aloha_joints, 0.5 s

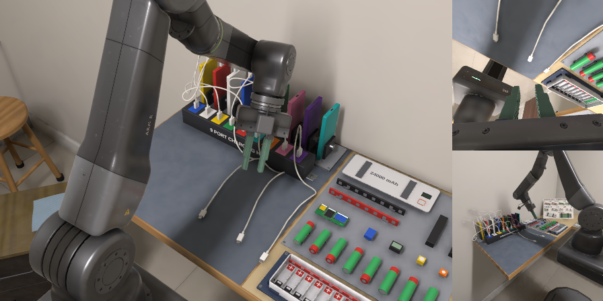R joints -6 42 86 -5 85 -31, 455 -46 166, -53 -14 -84, 56 -80 -22, 23. Torso joints 528. Base. Camera -119 -424 836, 58 46 -67, 60 -80 -2
[-0.098, 0.735, 1.500, -0.088, 1.477, -0.543, 0.21, 0.528, 0.000, 0.000, 0.000]

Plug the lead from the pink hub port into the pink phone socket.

[-0.093, 1.020, 1.557, -0.160, 1.510, -0.108, 0.21, 0.528, 0.000, 0.000, 0.000]
